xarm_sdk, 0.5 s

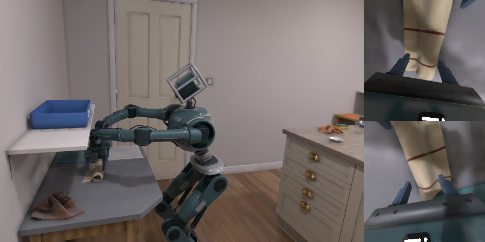R 557 -102 813, 8 9 -99, 98 -18 6, 69. L 583 23 812, 4 -10 -99, -98 18 -6, 73. Base. Camera 565 1397 1426, -32 -92 -24, -95 32 4
right.set_servo_cartesian([556.5, -102.2, 813.1, 176.3, -6.0, 79.8])
right.set_gripper_position(537)
left.set_servo_cartesian([582.6, 22.9, 812.3, -176.7, -4.9, -101.0])
left.set_gripper_position(561)
base.move(0.0, 0.0, 0.0)

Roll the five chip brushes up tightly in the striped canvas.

right.set_servo_cartesian([558.5, -101.4, 791.9, 179.5, -6.1, 83.0])
right.set_gripper_position(576)
left.set_servo_cartesian([575.9, 22.0, 790.8, -180.1, -5.1, -97.0])
left.set_gripper_position(570)
base.move(-0.1, 0.1, 0.0)
